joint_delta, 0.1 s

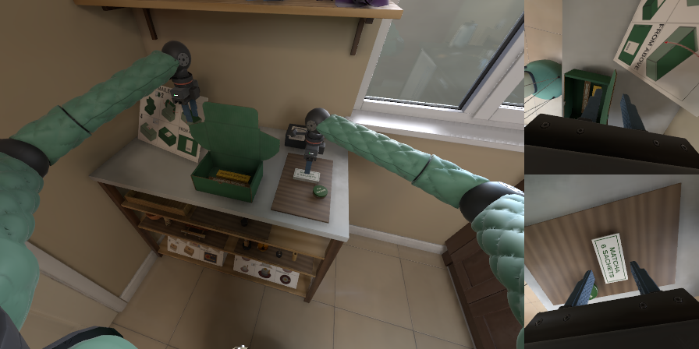R joints 66 31 -73 92 69 -94 -25, 822 -83 78, 0 0 -100, 99 -13 0, 65. L joints 69 51 -57 93 77 -105 -62, 840 392 258, 1 0 -100, 99 -13 1, 34. Torso joints 768. Base. Camera 147 15 669, 70 10 -70, 15 -99 0

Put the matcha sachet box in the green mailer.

R487497495489487515494509 B500500500
